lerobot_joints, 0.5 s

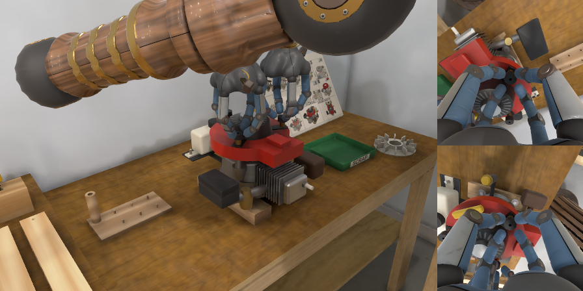R joints 39 88 -99 117 84 -83 -82, 583 -94 993, 0 0 -100, -94 33 0, 33, tips 0 -26 179, 26 0 178, 0 26 178, -26 0 179. L joints 37 74 -90 120 75 -98 17, 555 68 993, 1 0 -100, -43 90 0, 33, tips 0 26 179, 26 0 178, 0 -26 178, -26 0 179. Torso joints 376. Base. Camera -173 508 1373, 79 -41 -45, -48 -88 -4
{"right_j1.pos": 38.7, "right_j2.pos": 87.8, "right_j3.pos": -98.6, "right_j4.pos": 116.6, "right_j5.pos": 83.9, "right_j6.pos": -83.1, "right_j7.pos": -82.0, "right_grip.pos": 17, "right_thumb_x.pos": 0.0, "right_thumb_y.pos": -26.5, "right_thumb_z.pos": 178.7, "right_index_x.pos": 26.1, "right_index_y.pos": -0.1, "right_index_z.pos": 178.4, "right_middle_x.pos": 0.0, "right_middle_y.pos": 25.8, "right_middle_z.pos": 178.1, "right_ring_x.pos": -26.3, "right_ring_y.pos": -0.1, "right_ring_z.pos": 178.8, "left_j1.pos": 37.1, "left_j2.pos": 73.7, "left_j3.pos": -89.6, "left_j4.pos": 119.9, "left_j5.pos": 75.2, "left_j6.pos": -98.5, "left_j7.pos": 17.0, "left_grip.pos": 17, "left_thumb_x.pos": 0.0, "left_thumb_y.pos": 26.3, "left_thumb_z.pos": 178.7, "left_index_x.pos": 26.0, "left_index_y.pos": -0.4, "left_index_z.pos": 178.2, "left_middle_x.pos": -0.4, "left_middle_y.pos": -26.3, "left_middle_z.pos": 178.1, "left_ring_x.pos": -26.3, "left_ring_y.pos": -0.1, "left_ring_z.pos": 178.8, "t1.pos": 375.8, "forward.pos": 0.0, "left.pos": 0.0, "turn_left.pos": 0.0}

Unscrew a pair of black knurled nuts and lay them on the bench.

{"right_j1.pos": 38.6, "right_j2.pos": 85.7, "right_j3.pos": -97.2, "right_j4.pos": 116.4, "right_j5.pos": 82.7, "right_j6.pos": -85.6, "right_j7.pos": -29.6, "right_grip.pos": 18, "right_thumb_x.pos": 0.0, "right_thumb_y.pos": -26.6, "right_thumb_z.pos": 179.1, "right_index_x.pos": 27.4, "right_index_y.pos": -0.1, "right_index_z.pos": 178.8, "right_middle_x.pos": 0.0, "right_middle_y.pos": 26.6, "right_middle_z.pos": 178.8, "right_ring_x.pos": -27.0, "right_ring_y.pos": -0.4, "right_ring_z.pos": 179.2, "left_j1.pos": 37.2, "left_j2.pos": 78.1, "left_j3.pos": -92.6, "left_j4.pos": 119.8, "left_j5.pos": 77.8, "left_j6.pos": -93.4, "left_j7.pos": -34.6, "left_grip.pos": 18, "left_thumb_x.pos": 0.0, "left_thumb_y.pos": 26.8, "left_thumb_z.pos": 178.8, "left_index_x.pos": 27.4, "left_index_y.pos": -0.4, "left_index_z.pos": 178.8, "left_middle_x.pos": -0.4, "left_middle_y.pos": -27.3, "left_middle_z.pos": 179.1, "left_ring_x.pos": -26.9, "left_ring_y.pos": -0.3, "left_ring_z.pos": 178.9, "t1.pos": 377.0, "forward.pos": 0.2, "left.pos": -0.1, "turn_left.pos": 0.0}
